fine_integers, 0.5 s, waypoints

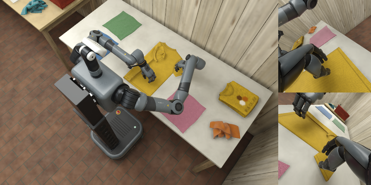R 584 -236 881, 0 1 -100, -1 100 1, 32, tips 17 23 124, 26 71 125, 6 71 125, -15 71 121. L 372 -90 876, 0 0 -100, -2 100 0, 28, tips 17 -24 124, 26 -69 125, 6 -69 124, -15 -70 121. Base. Camera -203 -606 2230, 30 32 -90, 67 -74 -4
58400,-23626,88111,-91,31394,186,3183,1690,2253,12360,2566,7058,12498,560,7115,12467,-1472,7079,12073,37199,-8951,87641,330,-31389,-57,2799,1719,-2447,12381,2551,-6886,12470,560,-6906,12442,-1464,-6989,12063,0,0,0

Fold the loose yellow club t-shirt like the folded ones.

65593,-24446,83738,-88,31391,193,3230,1725,2259,12378,2603,7003,12509,560,7201,12490,-1425,7088,12069,30878,-15320,83489,306,-31384,-20,2812,1711,-2468,12379,2568,-6969,12474,560,-6899,12445,-1472,-6982,12067,-4,0,1
